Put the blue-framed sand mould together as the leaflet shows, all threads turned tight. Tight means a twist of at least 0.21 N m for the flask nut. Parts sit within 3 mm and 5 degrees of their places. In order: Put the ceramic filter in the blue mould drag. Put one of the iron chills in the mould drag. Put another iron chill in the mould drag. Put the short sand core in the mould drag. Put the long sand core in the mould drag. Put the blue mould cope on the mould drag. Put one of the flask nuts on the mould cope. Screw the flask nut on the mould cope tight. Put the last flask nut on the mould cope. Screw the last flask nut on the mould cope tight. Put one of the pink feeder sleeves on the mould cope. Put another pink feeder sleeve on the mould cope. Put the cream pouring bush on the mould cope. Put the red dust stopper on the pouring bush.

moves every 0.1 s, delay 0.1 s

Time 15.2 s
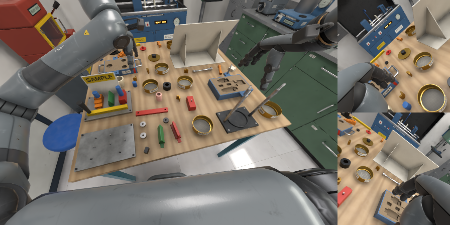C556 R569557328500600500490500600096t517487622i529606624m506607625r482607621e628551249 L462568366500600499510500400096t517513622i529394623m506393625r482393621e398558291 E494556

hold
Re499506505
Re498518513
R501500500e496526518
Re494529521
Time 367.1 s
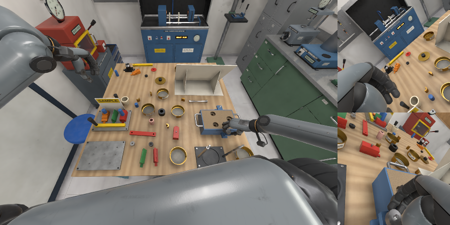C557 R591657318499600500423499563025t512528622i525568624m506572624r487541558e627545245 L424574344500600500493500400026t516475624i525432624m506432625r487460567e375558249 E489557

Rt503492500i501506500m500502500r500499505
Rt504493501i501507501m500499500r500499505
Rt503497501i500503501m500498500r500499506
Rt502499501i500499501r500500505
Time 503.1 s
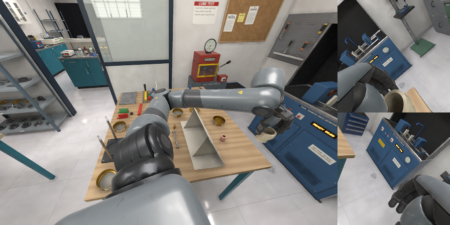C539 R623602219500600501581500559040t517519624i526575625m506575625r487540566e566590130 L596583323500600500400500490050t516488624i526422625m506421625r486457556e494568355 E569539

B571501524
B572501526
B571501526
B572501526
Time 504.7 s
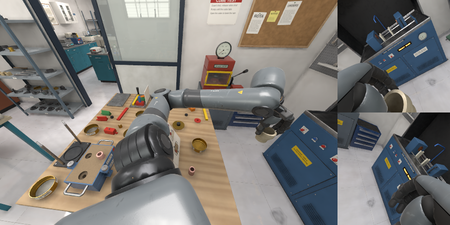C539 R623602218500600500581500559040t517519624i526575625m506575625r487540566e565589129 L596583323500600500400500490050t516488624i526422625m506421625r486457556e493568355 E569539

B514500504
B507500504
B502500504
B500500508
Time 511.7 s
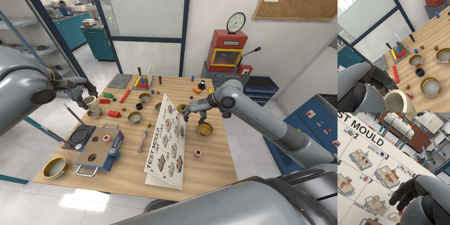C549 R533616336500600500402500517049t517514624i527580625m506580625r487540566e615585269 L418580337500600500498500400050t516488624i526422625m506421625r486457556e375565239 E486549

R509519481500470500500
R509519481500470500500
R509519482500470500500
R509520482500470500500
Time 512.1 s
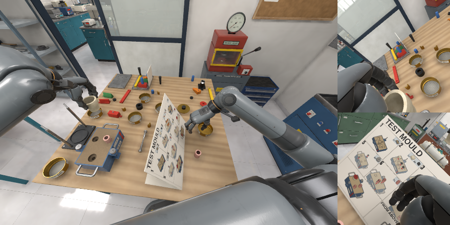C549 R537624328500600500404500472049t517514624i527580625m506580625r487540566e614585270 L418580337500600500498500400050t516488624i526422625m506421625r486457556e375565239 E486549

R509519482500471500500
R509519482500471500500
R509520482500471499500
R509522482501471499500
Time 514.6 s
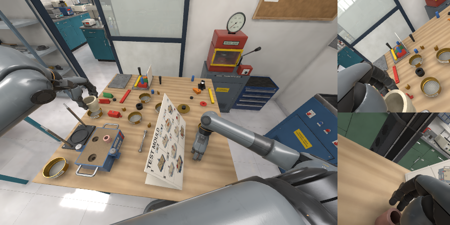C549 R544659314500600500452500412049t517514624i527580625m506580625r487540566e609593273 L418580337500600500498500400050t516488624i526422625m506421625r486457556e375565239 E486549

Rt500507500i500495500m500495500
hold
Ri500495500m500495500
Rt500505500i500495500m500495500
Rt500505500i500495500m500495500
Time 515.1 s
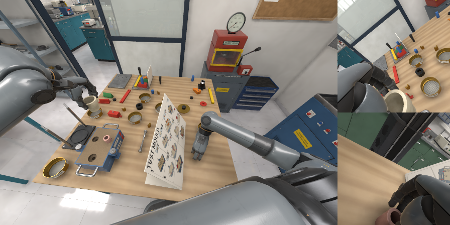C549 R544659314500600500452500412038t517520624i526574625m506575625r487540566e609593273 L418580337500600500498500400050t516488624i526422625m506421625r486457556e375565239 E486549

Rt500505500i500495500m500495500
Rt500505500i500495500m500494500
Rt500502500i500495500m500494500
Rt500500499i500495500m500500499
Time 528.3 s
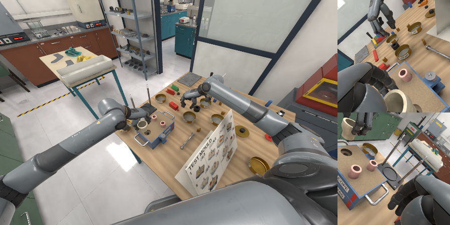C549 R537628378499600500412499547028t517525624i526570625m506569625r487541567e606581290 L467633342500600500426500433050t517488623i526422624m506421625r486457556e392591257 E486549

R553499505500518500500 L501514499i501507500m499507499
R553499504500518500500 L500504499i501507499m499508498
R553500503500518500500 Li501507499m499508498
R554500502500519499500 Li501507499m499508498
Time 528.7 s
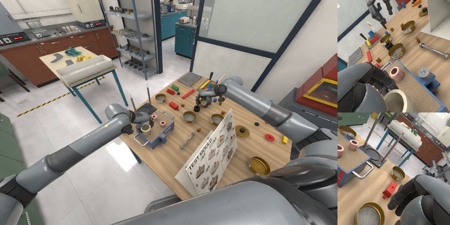C549 R561628380500600500428499570029t517524624i526570625m506569625r487540567e615575281 L468638342500600500425500434050t517488624i526422625m506421625r486457556e394592257 E486549

R555500500500519499500 Li501506499m499507498
R554500497500520500500 Li501506500m499507499
R553500495500520500500 Lt500486498i501506499m499507499
R553500493500520500500 Li501506499m499507499
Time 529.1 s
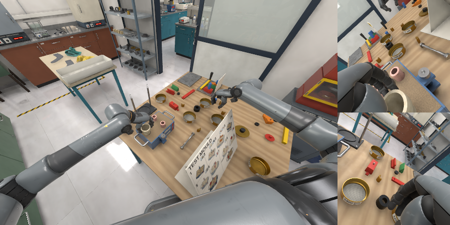C549 R584628379499600501452499588029t517524624i526570625m506569625r487540567e620569271 L468638342500600500425500434050t517488624i526422625m506421625r486457556e393592256 E486549

R552500490500520500500 Li501506499m499508498
R552501488499520499500e508487478 Li501506500m499508499
R552500487499521499500e506490479 Lt501486499i501506500m499508499
R551500485500521500500 Li501506500m499508499
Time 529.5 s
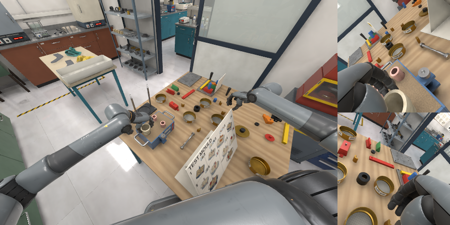C549 R607628375500600500481500598029t517524624i526570625m506569625r487540567e623565262 L468638342500600500425500434050t516487623i526422625m506421625r486457556e393592256 E486549

R551500482500521500500 Li501507499m499508498
R551500480500522499500 Li501507499m499508498
R550500480500522499500 Li501506499m499508498
R550501480500521500500 Li501506499m499507498
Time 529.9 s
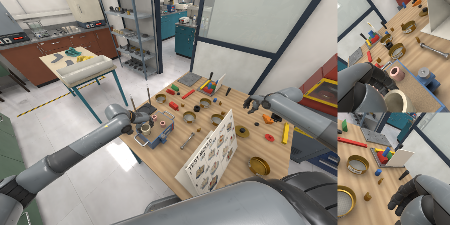C549 R627628368500600501509499600029t517524624i526570625m506569625r487540567e624566254 L468639342500600500425500434050t516488624i526422625m506421625r486457556e393592256 E486549

R550501479499521500500 Li501506499m499507498
R550500479499522500500 Li501506499m499507498
R549500480500522500500e500502492 Lt502486499i501506500m499507499
R549502479500521500500e500502494 Li501506500m499507499
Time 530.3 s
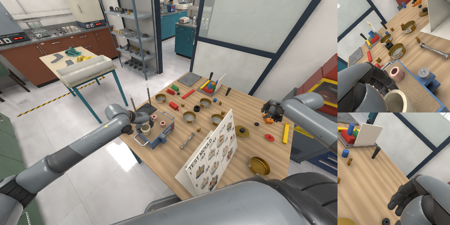C549 R651628358499600500545500590029t517524624i526570625m506569625r487540567e624568247 L468638342500600500425500434050t516488624i526422624m506421625r486457556e393592256 E486549

R549507480500521499500e499505498 Li501506500m499507499
R546515481500520499500 Li501507499m499508498
R538528485500516500500 Li501507499m499508498
R527540489500512500500 Li501507499m499508498
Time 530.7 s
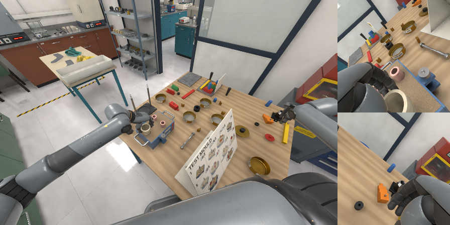C549 R672633349500600501569500572029t517524624i526570625m506569625r487540567e623572247 L468638342500600500425500434050t517488624i526422625m506421625r486457556e393592257 E486549

R514547495500507499500 Li501506499m499507499
R504548499 Li501506499m499507499
R500540501 Lt501486498i501506499m499507499
R499528501 Li501506499m499507498
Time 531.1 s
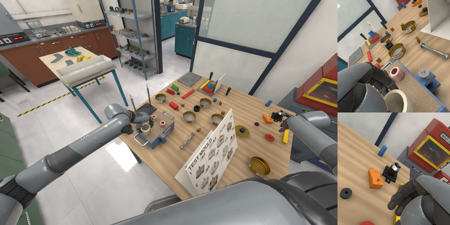C549 R677652347500600500575500566029t517524624i526570625m506569625r487540567e619582252 L468638342500600500425500434050t517488624i526422624m506421625r486457556e393592256 E486549

R499514500 Li501506499m499507498
R499505499 Li501506500m499508499
Li501506500m499507499
Li501507500m499507499
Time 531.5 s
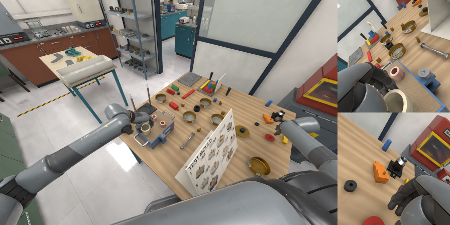C549 R677658347500600501575500566029t517524624i526570625m506569625r487540567e618584253 L468638342500600500425500434050t517487623i526421625m506421625r486457556e393592256 E486549

L500500500i501507499m499508498
L499505503i501507499m499508498
L498509505i501507499m499508498
L499509505t500486499i501506500m499507499
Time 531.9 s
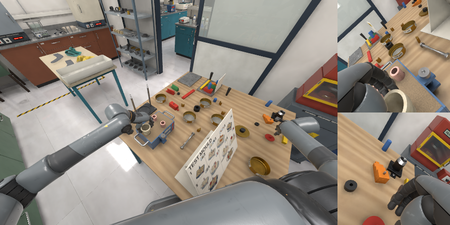C549 R677658347500600501575499566029t517524624i526570625m506569625r487540567e618584254 L467640343500600500425500434050t517488623i526422625m506421625r486457556e394592257 E486549

L500507505i501506500m499507499
L501506504i501506499m499507499
L501505502i501507499m499508499
L500504502i501506499m499508498
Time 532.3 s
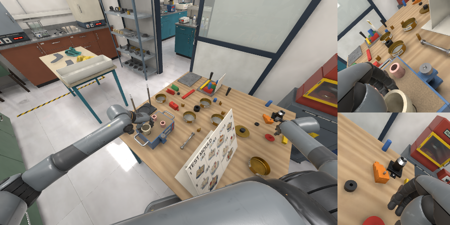C549 R677658347500600501575499566029t517524624i526570625m506569625r487540567e618584253 L468643345500600500425500434050t516487624i526422625m506421625r486457556e395593258 E486549

L500504502i501506499m499508498
L500503501t502486498i501506499m499508498
L500502499i501506499m499507498
Li501506500m499507499
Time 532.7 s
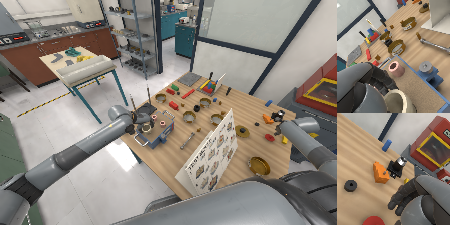C549 R677658347500600501575499566029t517524624i526570625m506569625r487540567e618584253 L468644345500600500425500434050t516488624i526422624m506421625r486457556e396594258 E486549

Li501506500m499507499
Lt501486499i501506500m499507499
Li501507499m499508498
L500501500i501507499m499508498
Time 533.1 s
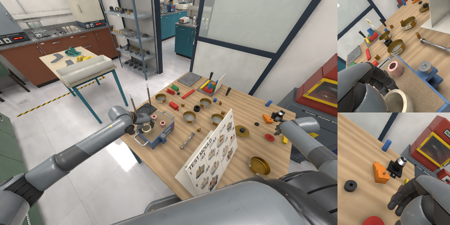C549 R677658347500600501575499566029t517524624i526570625m506569625r487540567e618584254 L468645345500600500425500434050t517487623i526421625m506420625r486457556e396594258 E486549

L500504500i501507499m499508498
L500506499t501489499i501505499m499506499
L500504499t500496500i500501500m500502500
L500501500t500501500i500499500m500499500
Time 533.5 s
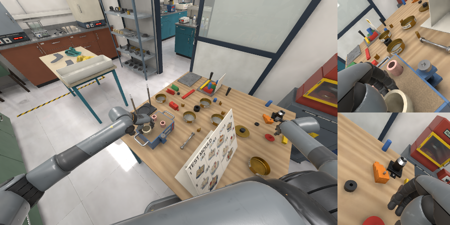C549 R677658347500600501575499566029t517524624i526570625m506569625r487540567e618584253 L468647345500600500425500434050t516488624i526422624m506421625r486457556e396595258 E486549

Lt500501500i500499500m500498500
Lt500501500i500498500m500498500
Lt500502500i500497500m500498500
Lt500505500i501494500m500494500r500501502
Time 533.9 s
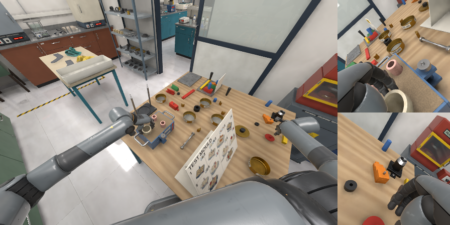C549 R677658347500600501575499566029t517524624i526570625m506569625r487540567e618584254 L468647345500600500425500434054t516490624i527420625m506419625r486457556e396595258 E486549

Li501494500r500501505
Lt500502500r500501505
Lr500501505
Lr500501505
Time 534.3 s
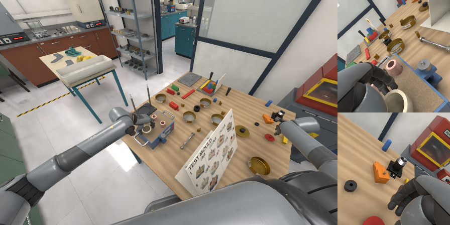C549 R677658347500600501575499566029t517524624i526570625m506569625r487540567e618584254 L468647345500600500425500434064t516494624i527414625m506413625r487458561e396594258 E486549

Lr500501504
Lr500501503
hold
hold
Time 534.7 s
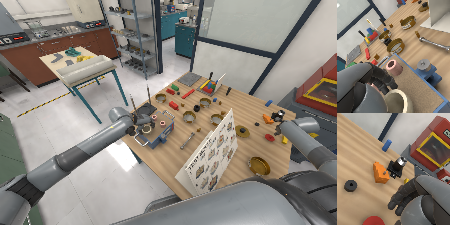C549 R677658347500600501575499566029t517524624i526570625m506569625r487540567e618584253 L468647345500600500425500434064t516494624i527413625m506413625r487460566e396594258 E486549

R499508499 Lr500500501
R498517498
R498523498499500500500
R498526498
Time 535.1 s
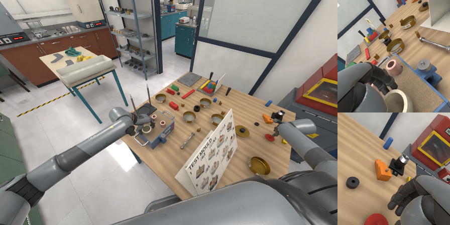C549 R677664347500600500575500566029t517524624i526570625m506569625r487540567e617587255 L468647345500600500425500434064t516494624i527413625m506413625r487460567e396594258 E486549

R499523499
R499519499
R500510500
hold
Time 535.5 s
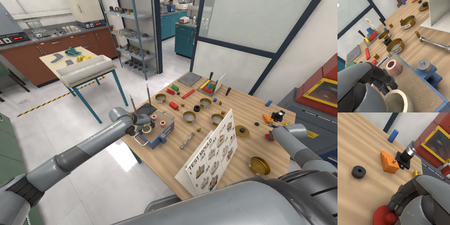C549 R676672346500600500575500566029t517524624i526570625m506569625r487540567e614591258 L468647345500600500425500434064t516494624i527413625m506413625r487460567e396594258 E486549

hold
Rt500504500i500497500m500496500
Rt500506500i499494500m500494500
Rm500494500
Rt500505500i499494500m500494500
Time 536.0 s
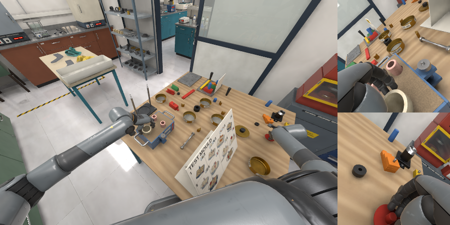C549 R676672346500600500575500566020t517528624i525566625m506565625r487540567e614591258 L468647345500600500425500434064t516494624i527413625m506413625r487460567e396594258 E486549

Rt500505500i499494500m500494500
Rt500505500i499494500m500494500
Rt500505500i499494500m500494500
Rt500500499i500499499m500494499
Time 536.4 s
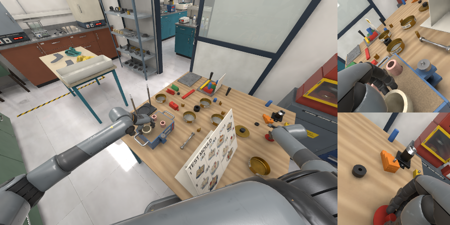C549 R676672346500600500575500566010t517533624i525560625m506558625r487540567e614591258 L468647345500600500425500434064t516494624i527413625m506413625r487460567e396594258 E486549

Rt500507498i500496498m500497498r500500499
Rt501514496i500494498m500496497r500500497
R500498500t501514496 L500498500
R499489500r500500497 L500489500
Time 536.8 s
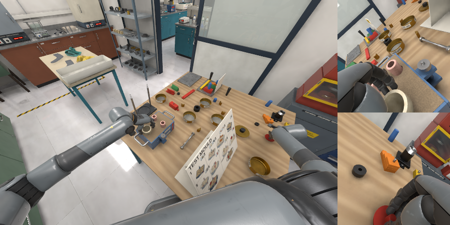C549 R676672346500600500575500566007t517534624i525559625m506557625r487540565e614591258 L468647345500600500425500434064t516494624i527413625m506413625r487460567e396594258 E486549

R499477500i499493497m500495497r500500497e510485490 L499477500
R500463499t502510497m500494497r500500497e514477486 L499463499
R500452499500499501500r500500497 L499452498500500499500
R499447500t502512497r500500497 L497447498500498499500
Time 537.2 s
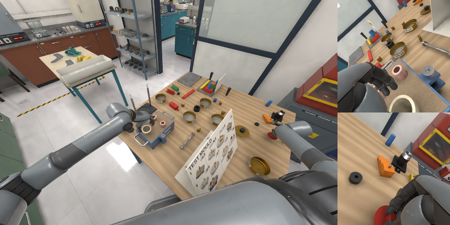C549 R676663346501600500575500566007t517534624i525559625m506557625r487541562e617585254 L468637345500600500425500434064t516494624i527413625m506413625r487460567e394591258 E486549

R499445500t502514496i499492498 L492447496500496500500
R499445500t502515495m500493497r500501498 L481451492500491500500
R499444500t502516495i499491497r500501498 L470458488500485500500
R499443500 L459471483499480500500
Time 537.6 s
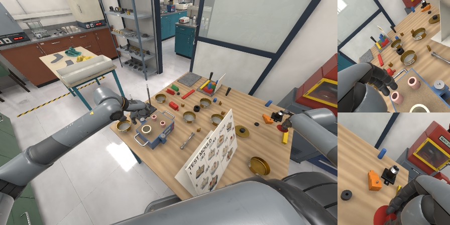C549 R676640346500600500575500566007t517534624i525559625m506557625r487541559e622574247 L463615343500600501430501428064t516494624i527413625m506413625r487460567e389584258 E486549

R499444500r500501499 L452484480499477500500t500497500i500503500m500503499
R496445501500498500500e504478494 L449493479500475500500i500502500m500502499
R492447502500495500500 L449499479500474500500t501492500i500504500m500504499r500500498
R481451505499490500500 L450501480499474500500t500499500i500501500m500501500r500500499e486485457
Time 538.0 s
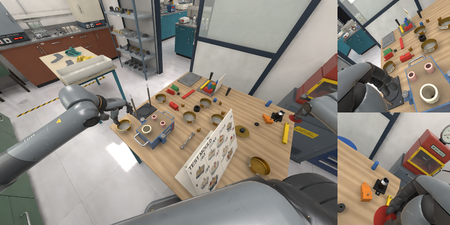C549 R675612347500600501573500568006t517535624i525559625m506557625r487542557e625562244 L441606334501600501463501407060t516491624i527415625m506415624r487460567e378577238 E486549

R470458508499484500500 L453501481499476500500t500494500i500504500m500504500
R459471510500478500500 L462501485500481501500t500502500i500499500m500500501r500500501
R452483512500474500500 L472501490500486501500i500499500
R449492514500472500500e500499499 L486500495
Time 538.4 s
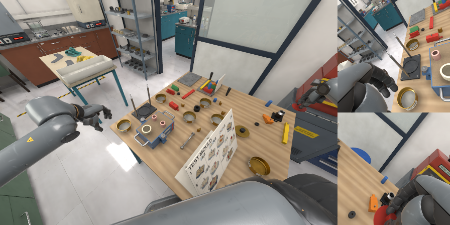C549 R661596350500600500553500585006t517535624i525559625m506557625r487542557e626560242 L423606327500600501494501400054t517488624i527417625m506417625r487460566e375572224 E486549

R447498515500471500500e500499501 L496500499
R447501514500471500500e500500504
R446501514500471501500e501497510
R446500514500471501500
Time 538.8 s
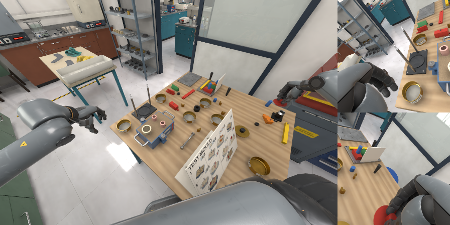C549 R638595356501600500512500599006t517535624i525559625m506557625r487542557e626559244 L420606326500600500498500400057t517490624i527416625m506417625r487460567e375571223 E486549

R446500513500472501500 L499500499500499500500
R446500513500472501500
R446501512500472501500
R446501511501472500500
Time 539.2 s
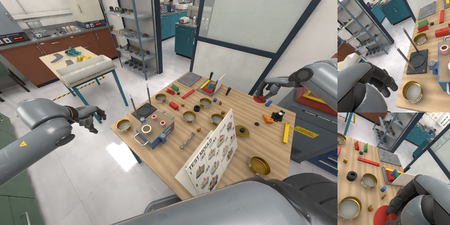C549 R614595362500600499470501595006t517535624i525559625m506557625r487542557e626557252 L420606326500600500499500400057t517490624i527416625m506417625r487460567e375571223 E486549

R446500509501472500500e498489524
R445500506500472501500e497484526
R445500504500473501500
R444500502500474501500
